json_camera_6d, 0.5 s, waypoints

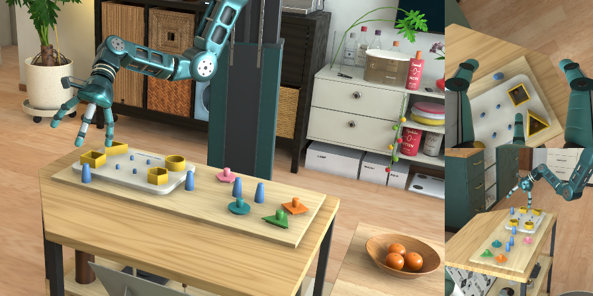R -365 -33 1428, -37 92 11, -19 -19 96, 148, tips 0 -84 153, 73 42 152, -73 42 153. Base. Camera 647, 7 -92 -38
{"arm": {"position": [-0.365, -0.033, 1.428], "rotation": [-0.910, -0.334, -0.246, -0.190, -0.193, 0.963], "gripper": 0.148, "thumb": [0.000, -0.084, 0.153], "index": [0.073, 0.042, 0.152], "middle": [-0.073, 0.042, 0.153]}, "base": [0.000, 0.000, 0.000]}

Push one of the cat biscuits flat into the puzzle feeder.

{"arm": {"position": [-0.387, -0.021, 1.406], "rotation": [-0.910, -0.334, -0.246, -0.189, -0.193, 0.963], "gripper": 0.148, "thumb": [0.000, -0.085, 0.152], "index": [0.073, 0.042, 0.152], "middle": [-0.073, 0.042, 0.153]}, "base": [0.000, 0.000, 0.000]}
